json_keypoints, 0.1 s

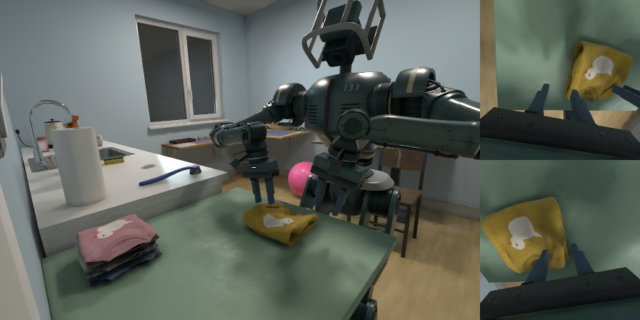R 385 -79 896, 0 16 -99, 2 -99 -16, 42. L 376 118 930, 1 -24 -97, 1 -97 24, 42. Base. Camera 897 369 1182, -66 -71 -23, -72 69 -5
{"right": {"points": [385.6, -98.2, 1014.4, 384.7, -47.9, 901.1, 385.7, -109.4, 891.0]}, "left": {"points": [374.7, 147.8, 1046.6, 376.0, 88.5, 937.8, 375.3, 148.3, 922.8]}, "base": [0.0, 0.0, 0.000]}

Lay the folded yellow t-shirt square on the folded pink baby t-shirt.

{"right": {"points": [386.1, -94.8, 1009.6, 385.3, -45.3, 895.9, 386.2, -106.9, 886.2]}, "left": {"points": [374.7, 147.9, 1046.6, 376.0, 88.6, 937.8, 375.4, 148.4, 922.7]}, "base": [0.1, 0.0, 0.000]}
